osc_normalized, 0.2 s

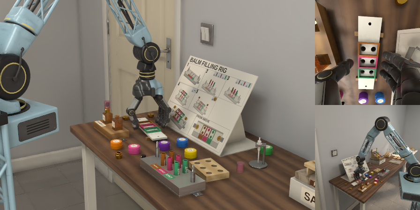R 621 -109 841, 1 -1 -100, 86 -50 2, 78, tips 0 -52 176, 30 49 178, 0 49 178, -30 49 178. Base. Camera -732 -1222 1452, 75 59 -30, 62 -79 0

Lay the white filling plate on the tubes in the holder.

[0.003, -0.001, -0.056, 0.000, 0.000, 0.000, -0.02, 0.000, 0.000, 0.000, 0.000, 0.000, 0.000, 0.000, 0.000, 0.000, 0.000, 0.000, 0.000, 0.000, 0.000, 0.000]
